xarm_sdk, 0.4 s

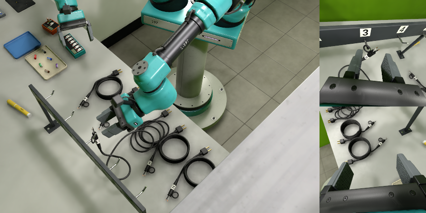R 568 -299 178, 59 53 -61, 72 -68 11, 94. L 882 -6 235, 65 -64 -41, -71 -71 0, 42. Camera 1260 330 1067, -50 -22 -84, -38 92 -1
right.set_servo_cartesian([567.8, -298.9, 178.1, 169.8, -52.0, 54.7])
right.set_gripper_position(850)
left.set_servo_cartesian([882.0, -5.5, 234.7, -179.9, -66.0, -44.9])
left.set_gripper_position(384)

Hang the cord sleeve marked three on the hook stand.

left.set_servo_cartesian([842.4, 28.0, 271.7, -180.8, -65.9, -44.1])
left.set_gripper_position(850)
